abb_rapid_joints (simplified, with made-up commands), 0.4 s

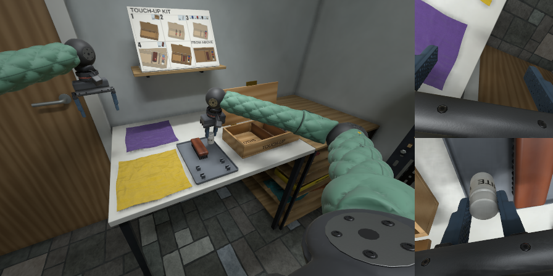R joints 58 71 -52 113 74 -92 46, 717 -485 79, 20 -3 -98, 16 99 0, 33. L joints 101 14 -88 70 98 -97 57, 904 -66 247, 0 0 -100, 0 100 0, 110. Torso joints 541. Base. Head -35 32. Camera 137 -57 521, 69 -48 -54, -57 -82 0
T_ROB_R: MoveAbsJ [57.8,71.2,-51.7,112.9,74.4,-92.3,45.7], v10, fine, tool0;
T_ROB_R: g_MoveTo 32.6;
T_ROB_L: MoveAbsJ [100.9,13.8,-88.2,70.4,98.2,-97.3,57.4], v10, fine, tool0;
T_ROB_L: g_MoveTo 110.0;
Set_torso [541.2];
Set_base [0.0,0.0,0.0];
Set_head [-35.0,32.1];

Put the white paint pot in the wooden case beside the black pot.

T_ROB_R: MoveAbsJ [61.9,72.5,-48.2,113.3,78.9,-98.1,44.5], v200, fine, tool0;
T_ROB_R: g_MoveTo 26.8;
Set_head [-34.9,32.1];
